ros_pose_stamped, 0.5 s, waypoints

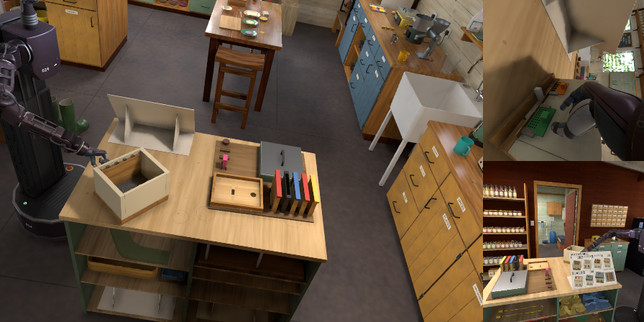R 624 -258 109, 62 -23 -75, 34 94 -1, 14, tips 12 21 104, 13 59 105, 5 36 61, -8 34 55, -18 32 49. Base. Camera 1487 -1209 1327, -20 73 -65, 90 40 17
pose: {position: {x: 0.6242, y: -0.2577, z: 0.1088}, orientation: {x: 0.160, y: 0.923, z: -0.063, w: 0.345}}
gripper: {position: 0.0142}
thumb: {thumb_x: 0.0124, thumb_y: 0.0207, thumb_z: 0.1042}
index: {index_x: 0.0131, index_y: 0.0587, index_z: 0.1053}
middle: {middle_x: 0.0054, middle_y: 0.0363, middle_z: 0.0613}
ring: {ring_x: -0.0083, ring_y: 0.0341, ring_z: 0.0548}
little: {little_x: -0.0177, little_y: 0.0323, little_z: 0.0488}
base: {forward: 0.0000, left: 0.0000, turn_left: 0.000}

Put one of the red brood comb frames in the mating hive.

pose: {position: {x: 0.5937, y: -0.2466, z: 0.2568}, orientation: {x: 0.161, y: 0.923, z: -0.063, w: 0.344}}
gripper: {position: 0.0137}
thumb: {thumb_x: 0.0124, thumb_y: 0.0210, thumb_z: 0.1042}
index: {index_x: 0.0130, index_y: 0.0586, index_z: 0.1052}
middle: {middle_x: 0.0054, middle_y: 0.0363, middle_z: 0.0626}
ring: {ring_x: -0.0084, ring_y: 0.0342, ring_z: 0.0555}
little: {little_x: -0.0174, little_y: 0.0323, little_z: 0.0489}
